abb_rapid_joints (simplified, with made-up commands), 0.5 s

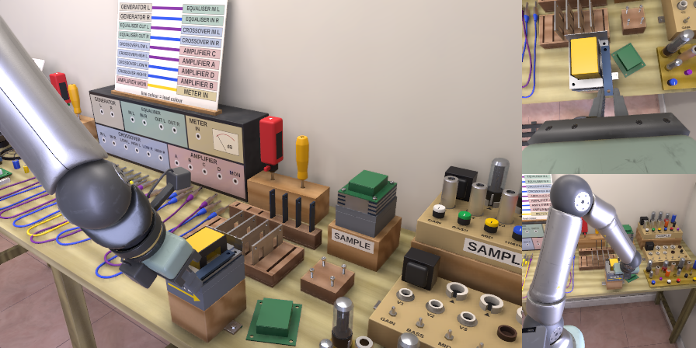R joints 42 20 -16 130 70 33 -118, 369 -313 131, 52 0 -86, 0 -100 0, 15. Torso joints 514. Camera 22 -727 539, 72 56 -41, 61 -79 -3
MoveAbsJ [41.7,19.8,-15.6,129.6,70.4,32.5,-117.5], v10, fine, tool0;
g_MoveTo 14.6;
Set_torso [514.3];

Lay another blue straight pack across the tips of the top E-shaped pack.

MoveAbsJ [42.0,20.2,-15.1,130.0,71.9,32.1,-119.1], v10, fine, tool0;
g_MoveTo 24.7;
